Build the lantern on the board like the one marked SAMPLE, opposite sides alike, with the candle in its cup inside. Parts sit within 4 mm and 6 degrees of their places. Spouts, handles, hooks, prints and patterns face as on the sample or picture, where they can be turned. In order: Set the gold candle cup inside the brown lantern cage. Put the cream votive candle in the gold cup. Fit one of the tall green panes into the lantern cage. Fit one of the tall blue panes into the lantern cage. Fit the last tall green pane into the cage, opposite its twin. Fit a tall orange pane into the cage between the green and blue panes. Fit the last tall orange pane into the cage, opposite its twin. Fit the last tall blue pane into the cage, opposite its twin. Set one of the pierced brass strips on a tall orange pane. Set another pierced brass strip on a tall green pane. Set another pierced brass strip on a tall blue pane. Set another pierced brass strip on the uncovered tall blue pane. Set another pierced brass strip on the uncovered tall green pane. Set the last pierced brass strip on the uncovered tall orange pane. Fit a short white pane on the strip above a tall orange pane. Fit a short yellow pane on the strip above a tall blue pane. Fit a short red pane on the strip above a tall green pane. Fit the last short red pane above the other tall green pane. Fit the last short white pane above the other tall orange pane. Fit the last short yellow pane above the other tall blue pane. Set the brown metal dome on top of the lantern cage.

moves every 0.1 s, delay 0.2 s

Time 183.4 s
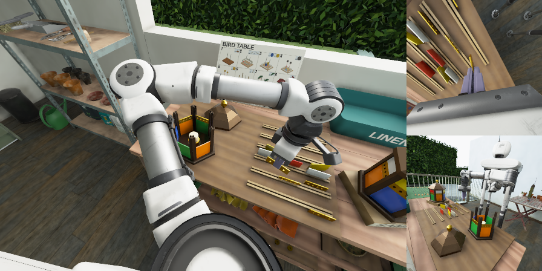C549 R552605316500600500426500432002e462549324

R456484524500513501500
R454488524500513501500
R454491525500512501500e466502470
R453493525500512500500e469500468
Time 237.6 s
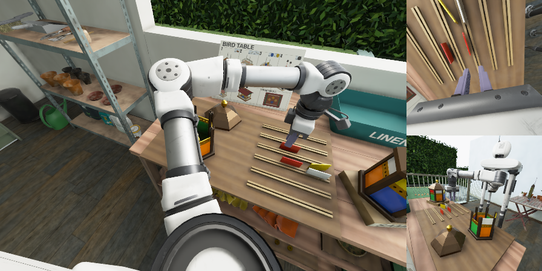C549 R576610335499600499455499411020e483551332

R515534497
R505525499500500500500
R501513500
R500505500
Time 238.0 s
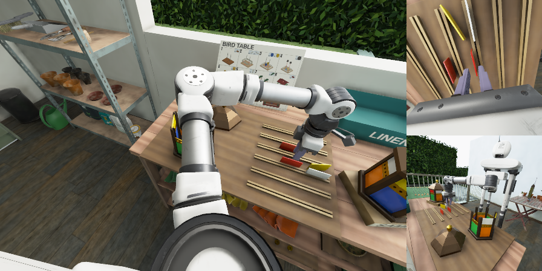C549 R585626333499600500460500409020e496558336

hold
hold
hold
hold
hold
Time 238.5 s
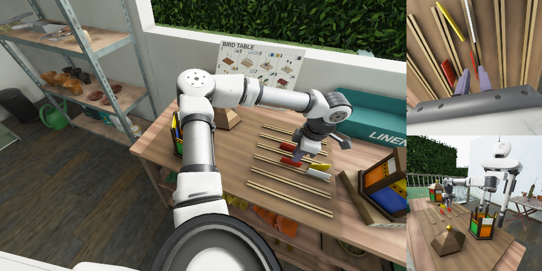C549 R585627333500600500459500409020e496559336

R499508500
R499516500
R499518500
R500515499
R500509499
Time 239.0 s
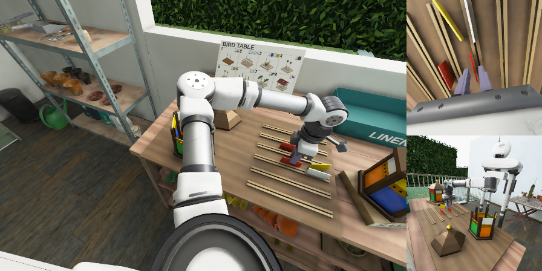C549 R585632333500600500459500409020e496561337

hold
hold
R500499500500500500480
hold
hold
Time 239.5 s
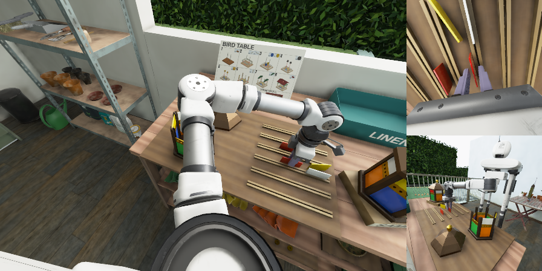C549 R585635333500600500460500409020e496562337

hold
hold
hold
R500499500
